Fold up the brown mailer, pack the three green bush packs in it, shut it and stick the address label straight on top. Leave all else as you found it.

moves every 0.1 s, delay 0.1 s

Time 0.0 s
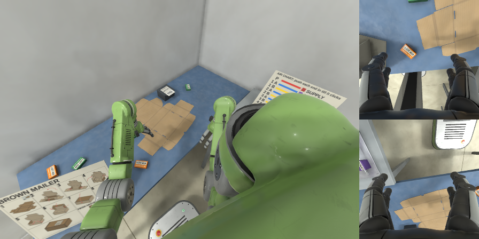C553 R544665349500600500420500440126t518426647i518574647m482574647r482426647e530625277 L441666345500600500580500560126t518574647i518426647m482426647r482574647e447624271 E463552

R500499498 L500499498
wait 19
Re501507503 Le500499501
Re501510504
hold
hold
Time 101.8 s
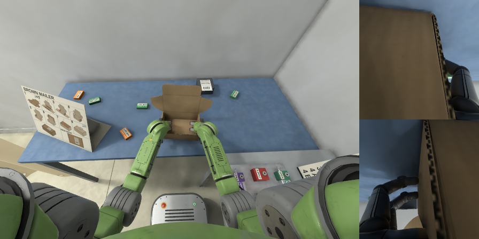C556 R528687368498578562400499498006t519493627i518515628m482513628r482492630e546631254 L471686369498579561400499498005t519514629i518493627m482491628r482512629e451631257 E498556

Ri500489495 L501512499t499492495r500487492
L501518499501501500500
L501523498
L501523498501501500500
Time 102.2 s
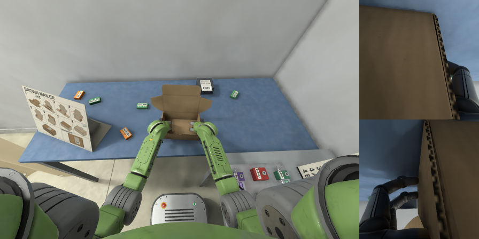C556 R528687369498578563400499498006t519493627i518515628m482513628r482492630e546632256 L471687370498579561400499498005t518514629i518493626m482491627r482513629e451632259 E498556

Rr500517489 L500522498501500500500
L500522498500500500500
L500521498500500500500
L500515498
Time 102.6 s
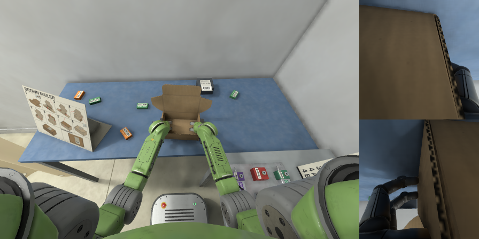C556 R528687369498578563400499498006t519493627i518515628m482513628r482491630e546632256 L471688370496579561400497497005t518515628i518493626m482491626r482513628e452632259 E498556

L500509498501501498500
L500505498501502498500
L500503498501502498500
L501503498501502498500
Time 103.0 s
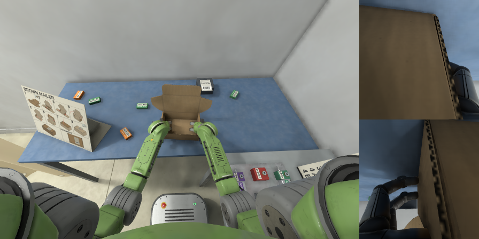C556 R528687368498578563400499498006t519493627i518515628m482513628r482491629e546632254 L471687369497579561400498497006t518515629i518493626m482491627r482513629e451632258 E498556

L501503498
hold
hold
Rt500500501 L500499506501506498500
L500495513501509498500
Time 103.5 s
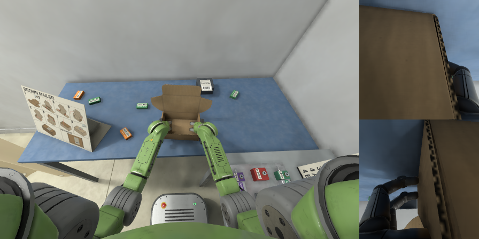C556 R528687368498578563400499498006t519493627i518515627m482513628r482491629e546632254 L471687369497579561400498498005t518515629i518493627m482491627r482513629e451632257 E498556

L500494512501508498500
Rt500502498i500489495m500492495r500517491
hold
hold
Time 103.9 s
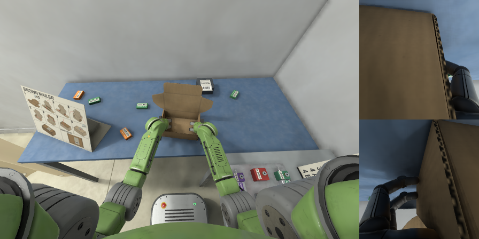C556 R528687368498578563400499498007t519494627i518517628m482513628r482491629e546632254 L471686372502580560400499505005t518514629i518493627m482491628r482512629e451631260 E498556

hold
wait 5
L501498499
hold
hold
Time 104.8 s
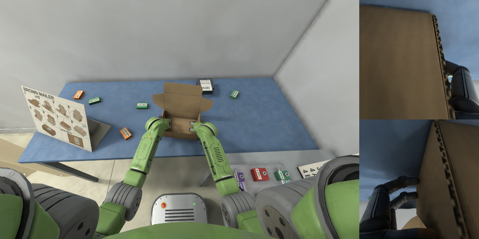C556 R528687368498578563400499498006t519495626i518517628m482513628r482491629e546632254 L471686372502580561400499505005t518514629i518493627m482491628r482512629e451631260 E498556

hold
L501501499
L501503500502503497500
L501508499502502498500
L501512499
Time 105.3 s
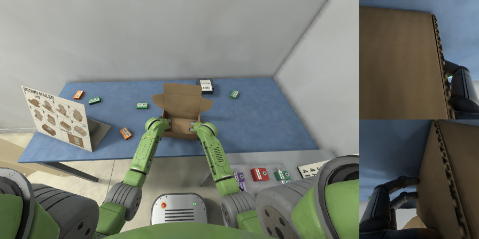C556 R528687368498577563400499498006t519494626i518516628m482513628r482491629e546632254 L471687373503579561400500506005t518514629i518493627m482491628r482513629e451631260 E498556

L501517499
L500523498
L500524498500501500500
L500524498500500500500
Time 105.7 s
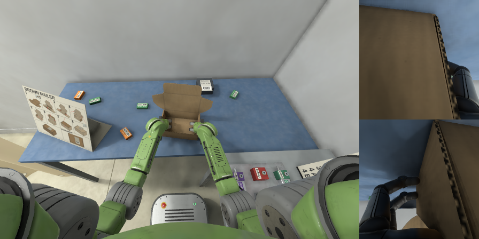C556 R528687369498577563400499498006t519495626i518517628m482513628r482491630e546632256 L471688374502579562400499505005t518515629i518493626m482491627r482513629e451632262 E498556

Rt500500501 L500523498501500500500
L500521497501500500500
L500515497500501499500
L500509497500502498500
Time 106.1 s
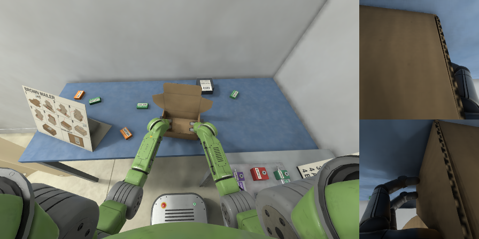C556 R528687369498577563400499498006t519494627i518517628m482513628r482490630e546632255 L471688374500579562400497504006t518515628i518493625m482491626r482513628e452632262 E498556

Rt500501499 L500505498500502497500
L500502498500502497500
L500502498
L501502498
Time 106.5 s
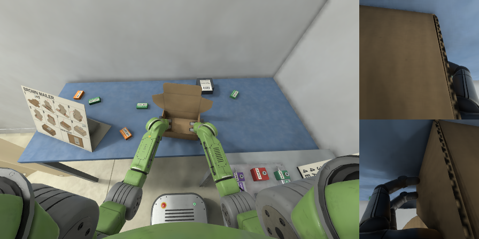C556 R528687368498577563400499498006t519495626i518517628m482513628r482491629e546632254 L471687373502579561400499505005t518514629i518493627m482491627r482513629e452631261 E498556

hold
Rt500500499
L500502498501503498500t500494497i500505497m500506496r500490495
L500499497501506498500t500498499i500502499m500502499r500496499
L499496497501509499500t500501500i500499500m500499500r500501500
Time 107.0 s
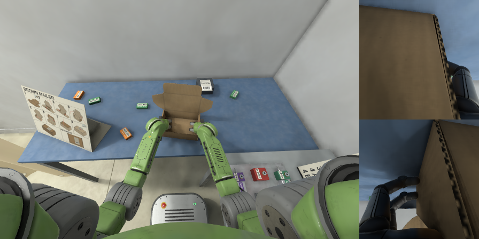C556 R528687368498577563400499498006t519494626i518517628m482513628r482491629e546632254 L471687373502579561400499505006t518515629i518493627m482491627r482513629e452631260 E498556

Lt500501499m500498500
L499498499501504498500t500502499i500498499m500497500r500501498
Lt500503500i500498499m500497500r500501499
L500500500t500506500i500492500m500492501r500505499
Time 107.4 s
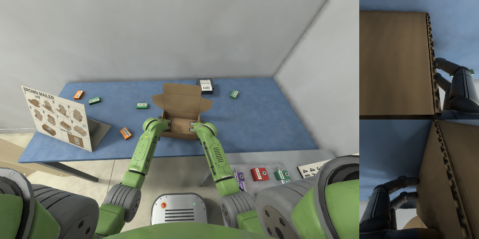C556 R528687368498577563400499498006t519494626i518516628m482513628r482491629e546632254 L471686372507579561401499512009t518516629i518491627m482490627r482515630e451631259 E498556

L502500502t501504501i500489502m500491502r500507500
L504499504i500488503m500492502r500506501
L505498505t501501501i500490503m500495502r500502501
L504497506500501499500t500500501i500493503r500500501
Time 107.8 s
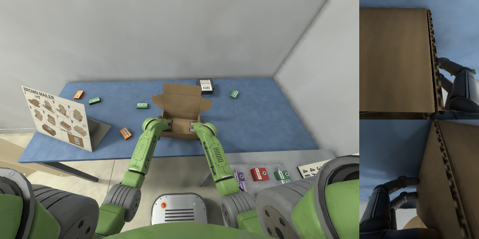C556 R528687368498577563400499498006t519494626i518516628m482513628r482491629e546632254 L472685373508579561401500513025t518521630i518480629m482482629r482521629e451631260 E498556

Ri500489496r500516492 L503497506i500496502m500498501
L502498506
L502499504i500501500
Li500502500
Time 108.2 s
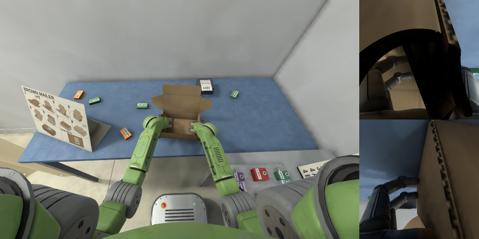C556 R528687368498578563400499497006t519494626i518516628m482513628r482491629e546632254 L473684375509579561401501514032t518521631i518473632m482479630r482522631e451631262 E498556

Li500503500r500498500
Lt500498499i500503498m500502499r500497499
Rt500503499i500487494m500489494r500519489 Lt500495498i500508496m500507498r500492497
Rt500506497i500482491m500485491r500523485 L498500499500498500500t500490495i500516492m500514493r500484492
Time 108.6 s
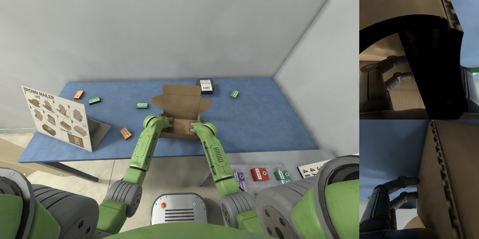C556 R528687368498578563400499497006t519494626i518516628m482513628r482491629e546632254 L473684376510579561401501514031t518522631i518474632m482479630r482522631e451631262 E498556

Rt500506496i500482490m500484490r500524484 L496500498500496500500t500485492i500522488m500520488r500477487
L497499498t500486492m500517489r500479487
Ri500482490 L499499499t500488495i500514493m500513494r500481490
R499507498499501499500 L500499500i500509497m500513495
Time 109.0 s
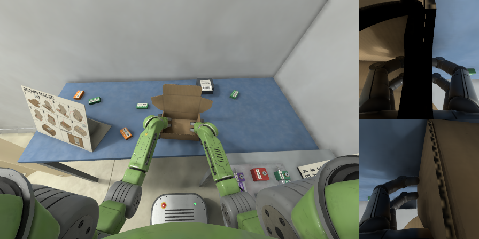C556 R528687368497578563400499497006t519494626i518516628m482513628r482491629e546632254 L471684375507579561401501511007t518513627i518491623m482491624r482513627e451631261 E498556

R499507497499503498500 L500499500i500510497
R498506497499504498500 Li500511495m500514493
R498506497499504498500 Lt500490494i500511494m500514492r500482489
R498506497500504499500 Li500511493m500514491r500482488
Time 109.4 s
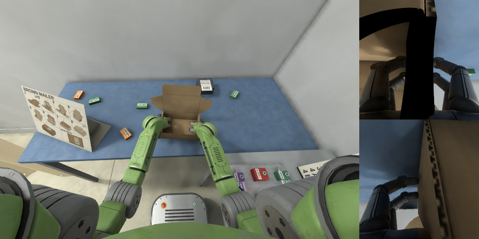C556 R528687368499578563400499500005t519494626i518515628m482514628r482492629e546632254 L471685375507579561401501510005t518512629i518491625m482492626r482513629e451631261 E498556

R498506497500505499500i500483491
R498506497500505498500
R498505497500505498500
Ri500483490
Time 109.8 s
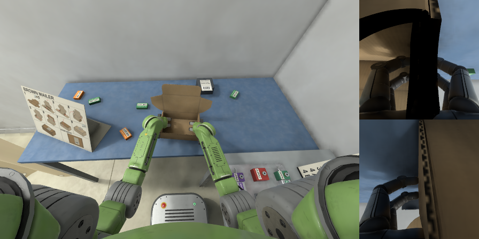C556 R528687368502579562400498505005t519493627i518514628m482514628r482493630e545631254 L471685375507579561401501510005t518512629i518491625m482492626r482513629e451631261 E498556

R498506498501503498500
hold
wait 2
L501503498t501492495i500509493m500512492r500485491
L501507497500499500500t501493496i500508494m500510493r500487492
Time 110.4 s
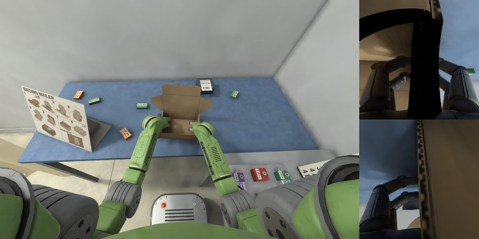C556 R528687367502579561400498506005t519493627i518514628m482514628r482493630e545631254 L470685375507579561401501510005t518512629i518491625m482492626r482513629e451631261 E498556

L501513496t501494497i500507495r500488493
L501518496499499501500t500494497i500505496m500509495r500489494
L501523496t500493496i500503499m500507497r500488493
L500527496m500506498
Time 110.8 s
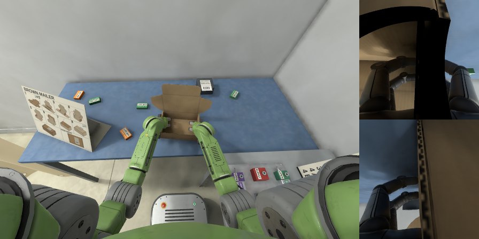C556 R527687368503579562400498506005t519493627i518514628m482514628r482493630e545631255 L470685376506578563400500509006t519513629i518492624m482492625r482513629e451631262 E498556

L500525496499499501500t500494497i500502501r500489494
L500525496499498502500t500494497
hold
L500521496500499501500
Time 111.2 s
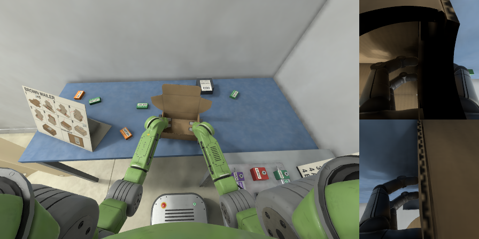C556 R528687368503579562400498507005t519493627i518514628m482514628r482493630e545632256 L470687377503579562400498508006t519513628i518491625m482491626r482513628e451631264 E498556

L500516496
L501511496501500499500
L501507496501500498500
L501505497501500498500
